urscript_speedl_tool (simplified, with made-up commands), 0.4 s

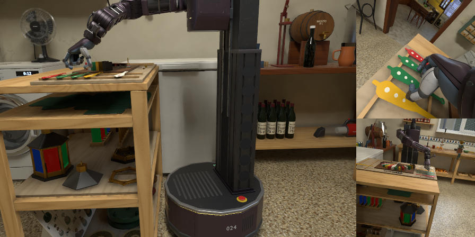R -366 73 956, 0 99 -16, -100 0 -2, 25, tips 13 13 90, 13 65 92, 5 37 62, -8 34 56, -18 33 50. Base. Camera 944, -1 27 96, 100 2 0

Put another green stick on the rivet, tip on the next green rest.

speedl(in_tool([-0.003, 0.000, 0.010, 0.00, 0.00, 0.00]), a=5)
rq_move(175)
set_thumb([0.000, 0.000, 0.000])
set_index([0.000, 0.000, 0.000])
set_middle([0.000, 0.000, 0.000])
set_ring([0.000, 0.000, 0.000])
set_little([0.000, 0.000, 0.000])
set_base([0.000, 0.000, 0.000])
